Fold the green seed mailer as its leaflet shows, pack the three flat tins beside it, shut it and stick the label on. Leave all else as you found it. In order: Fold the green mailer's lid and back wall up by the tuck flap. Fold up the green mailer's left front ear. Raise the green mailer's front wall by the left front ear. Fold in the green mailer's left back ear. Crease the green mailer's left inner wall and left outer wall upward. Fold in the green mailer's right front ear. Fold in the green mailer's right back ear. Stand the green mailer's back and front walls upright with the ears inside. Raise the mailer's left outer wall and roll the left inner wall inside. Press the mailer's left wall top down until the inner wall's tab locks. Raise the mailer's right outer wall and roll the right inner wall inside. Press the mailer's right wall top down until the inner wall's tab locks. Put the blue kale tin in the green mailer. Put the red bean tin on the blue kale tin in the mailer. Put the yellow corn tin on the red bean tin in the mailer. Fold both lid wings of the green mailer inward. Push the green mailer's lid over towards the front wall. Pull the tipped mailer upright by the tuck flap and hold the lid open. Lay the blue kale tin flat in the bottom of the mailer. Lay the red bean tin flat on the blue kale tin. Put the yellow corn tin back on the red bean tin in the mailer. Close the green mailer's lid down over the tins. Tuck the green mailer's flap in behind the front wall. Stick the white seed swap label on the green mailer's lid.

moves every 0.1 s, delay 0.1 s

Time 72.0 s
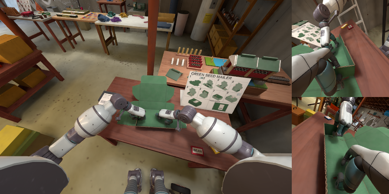C553 R532686331499600501420499559015t524533632i526583634m509555593e637623240 L485679330499600499400499495000t523460632i529441633m508443578e378635257 E500554

Ri499504505 L500518507
R501517500t501500503 L500519506
L500519504
Ri498505506 L500516502
Rt501501504
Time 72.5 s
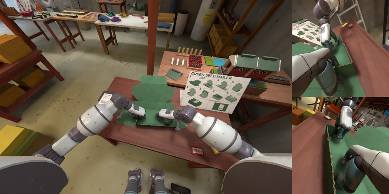C553 R532686331499600500420499560015t524532633i526582634m509555593e637623239 L485682333500600497400500495000t524461632i529441633m508443577e380636259 E500554

Ri498506506
hold
Ri498507505
hold
Ri498508505
L500515500
Rt501500502i498508505 L500517500
Ri498509505 L499518500
L499519500
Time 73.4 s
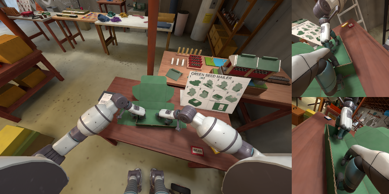C553 R532686330499600501420499559015t524533634i526582635m509555593e637623239 L485683333500600497400500495000t524461632i529441632m508443576e381636259 E500554

L499520499
Ri498510506 L499519498
Rt502500503 L499517498
hold
L499516497
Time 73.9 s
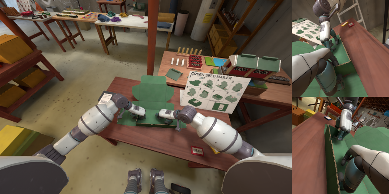C553 R532686330499600501419498559015t524533633i526583635m509555593e637623239 L485685334500600497400499495000t524461632i529441632m507443576e381636259 E500554

Ri497511506
L499514497
L499509497
Rt502499502 L499502497
Ri497512506 L499495495
L499490492
L499487489
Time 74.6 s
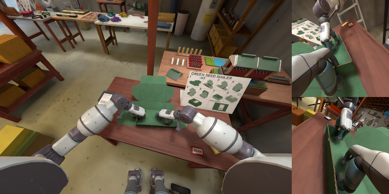C553 R532686330499600501419498559015t524533633i526582635m509555593e637622239 L485682332500600498400500495000t523460633i529441633m508444578e380636258 E500554

Ri497513506 L500487488t505479489i503516487
L500493492
hold
Ri496514506
hold
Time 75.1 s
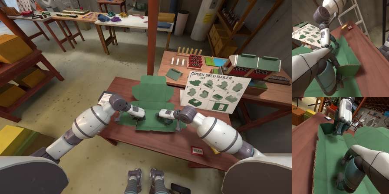C553 R532686330499600501419498559015t524533633i526583635m509555593e637623239 L485677328500600501400500495000t521459633i529441633m509444579e377634256 E500554

hold
hold
Ri496515507 L500502501499500500500
hold
hold
L501500499499497497500t506482492i503514489
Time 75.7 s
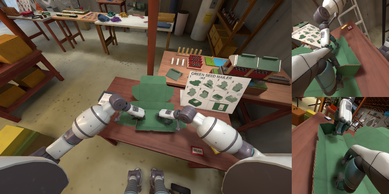C553 R532686330498600501419498559015t524533633i526583635m509555593e637622239 L485677328500600501400500495000t521459633i529441633m509444579e377634256 E500554

Rt503498503i496516507 L502497497498495494500t502492497i501506496
L503495497498494493500t501500500i501500500
L503494497498493492500t500501500i500499500
L503493498499493492500
Ri496516507 L502494497499494492500t500500499i499499500
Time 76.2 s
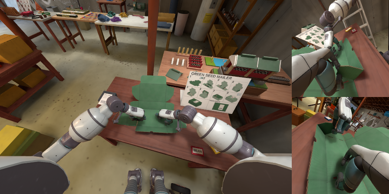C553 R532686330498600501419498559015t524533633i526583635m509555593e637622239 L486674327510600499401510487000t521461634i530440634m509444579e375635250 E500554

Ri496517507 L501495497498494492500t501501499i500498501
L503495498498494493500t501505500i499492501m500501503
L515499497499496498500t503508499i498483500m500501507e511509492
L526504496500499502500t504511500i498481500m500500507e521515502
L530509493500500505500t504513499i497484500m500500508
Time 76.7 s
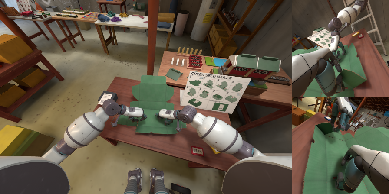C553 R532686330498600501419498559015t524533633i526583635m509555593e637622239 L489671325521598499405520477008t521467633i528431635m509445582e375636243 E500554

Rt503497503i496517507 L526513490500500505500t503514502i498488501m500500507
Ri496517507 L520513489500500504500t502512503m500501506
Rt503496502 L513513488t501508504
L507511491500500501500t500503503i500498500
L503508495t499499502
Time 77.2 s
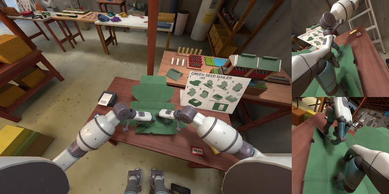C553 R532686330498600501419498559015t524534633i526583635m509555593e637622239 L501676319514599499404514477036t525485636i525412636m509446592e384642243 E500554

Ri496518507 L498500502500500499500t499497501
L493493510500500498500t499495500
L485486519499500497500t499495500
L479480524499500496500t499496499
L471473524499500496500
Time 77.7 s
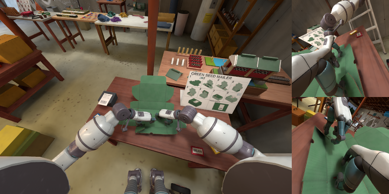C553 R532686330498600501419498559015t525533633i526584635m509555593e637622239 L498674321516599500404516477033t524481637i525411635m509446593e382641243 E500554

L468471519499500497500t500498500e478483505
L478481512t500498499e486489501
Rt502496502 Lt501498498e495496500
L500502502t501498497
L501502502500500500500t501498497
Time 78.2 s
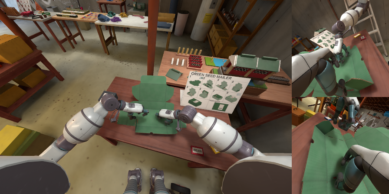C553 R532686331498600501419498559016t525533633i526584635m509555593e637622239 L487663328521598499405520477029t524478636i525411635m509446593e374635247 E500554

L500501502t500497499
Rt501497502 Lt500497499
Lt500497500
L495500507501502499500
Rt501498502 L481497520506507496500
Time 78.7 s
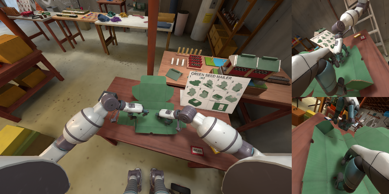C553 R532686331498600501419498559016t525532633i526583635m509555593e637622239 L487663328521598499405520477025t524474633i525411635m509446593e374635247 E500554

L468494532509511494500
Rt501498501 L462494537510513493500
Rt500498501 L465497539511512492500e492492509
L472503542513509492500e502501507
L478510545513506492500e511508508
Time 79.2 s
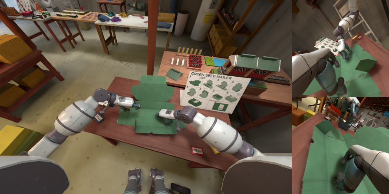C553 R532686331498600501419498559016t525532632i526584634m509555593e637622239 L473660343532594510405532499024t524473633i525411635m509446593e368628251 E500554

L485515548514503492500
L491523545513501492500
L496531536510500494500
L502535524507500496500
Rt500499501i496517508 L510533511
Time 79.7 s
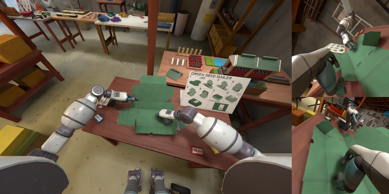C553 R532686330498600501419497559016t525533632i526584634m509555593e637622239 L466668366546584528411544513024t524473633i525411635m509446593e377635255 E500554

L517526502
L523513498
L523501494
L516491486
Rt499499500 L509486481500499502500
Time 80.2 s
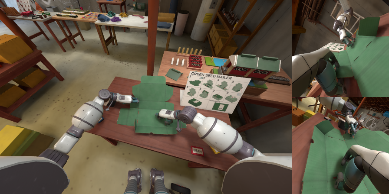C553 R532686330497600501419497559016t525533632i526584634m509555593e637622239 L474678367548582531412545515024t524473633i525411635m509446593e385640256 E500554

L509486478501499507500t500499500
L514489478501500511500
Rt499500500 L519491481500501513500
L524494485500500513500t500498499
L527498489500500512500
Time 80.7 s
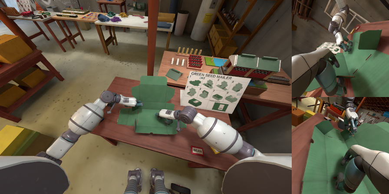C553 R532686330497600501420497559016t524532632i526584634m509555593e637622239 L481671356535588532406532515024t524473634i525411635m509446593e379637252 E500554

Rt500501500i496517508 L529501493500500510500
L530504499500500508500
L530507504500500506500
L527510509500500505500
L522513513500500504500
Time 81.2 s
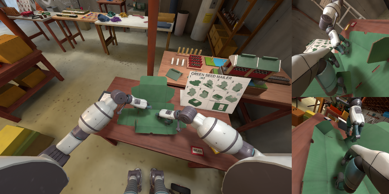C553 R532686330497600502420497559015t524533632i526584634m509555593e637622239 L495672352519592533402515515023t524472633i525411635m509446593e386639260 E500554

L515514515500500503500
L509513514
L505510512
L501506506
L496498498499500499500
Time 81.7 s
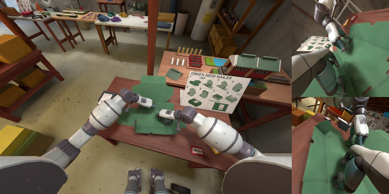C553 R532686330497600501419497559015t524533632i526584634m509555593e637622238 L502677358515593534402510515023t524471633i525411635m509446593e394641267 E500554

Rt501500500 L489491491499500498500t501501500
L481484484500500496500
Ri496516508 L474479481500500496500
L467472484499500496500t500501501
L469474490
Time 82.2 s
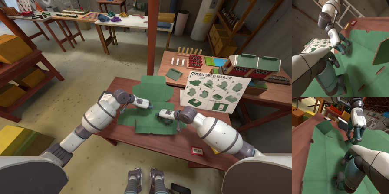C553 R532686330497600502419497559015t524533632i526583634m509555593e637622238 L495671352519592534402515515023t525472633i525411635m509446593e386639260 E500554

L482486496t499500500
L495497500
hold
hold
hold
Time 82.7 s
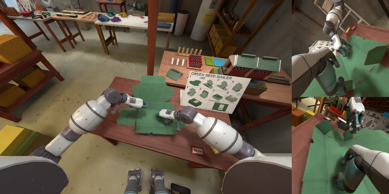C553 R532686330497600501419497559015t524533632i526583634m509555593e637622238 L487663349521592533403517514023t524472633i525411635m509446593e377634257 E500554

hold
L479501500493500501500e490494499
L459500498487499502500
Rt500499501 L449500498484498503500
L449501497483498504500
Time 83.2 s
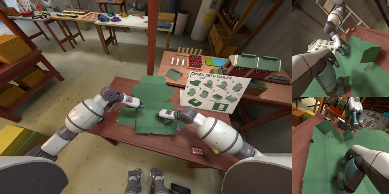C553 R532686330497600501419496559015t524533632i526583634m509555593e637622238 L479663347519595525402517512023t524472633i525411635m509446593e373631257 E500554

Ri496517508 L451505496483499504500
L455512496484499503500
L461525494490499502500
L468536492
L476539491
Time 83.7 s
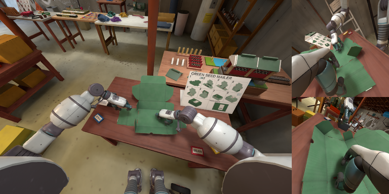C553 R532686330497600501419497559015t524533632i526583634m509555593e637622238 L455668343514599500401514506023t524472633i525411635m509446593e362622255 E500554

L482535494
L491527497
L498518500
L501512502
L501511502
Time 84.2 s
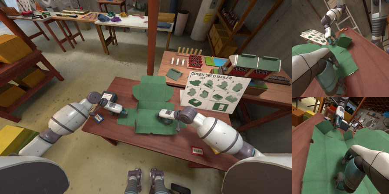C553 R532686330497600501420497559015t524533632i526583634m509555593e637622238 L447684339514599500401514506023t524472633i525411635m509446593e362623248 E500554

L501508501499500500500
hold
R501517500
Rt499499501
Lt501501502
L504504502
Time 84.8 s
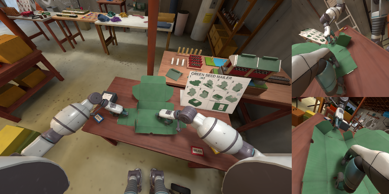C553 R532686330497600501420497559015t524533632i526583634m509555593e637622239 L447686340514599499401514506023t524472632i525411635m509446593e362624249 E500554

L507504502
L509504502
L509504501500500497500
L507501501499500490500
L505498500498500485500
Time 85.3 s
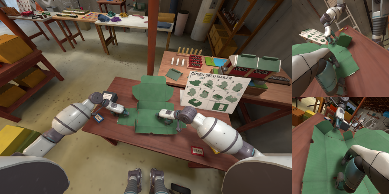C553 R532686330497600501420497559015t524533632i526583634m509555593e637622239 L449685340515599500401515506026t525475634i525411635m509446593e363625250 E500554

L505496501498500482500t499497500
L505494501499500482500t499496499
Ri496518508 L505491501499500483500t499495498
L507489501499500485500t499493497
L509489501499500494500t499492496
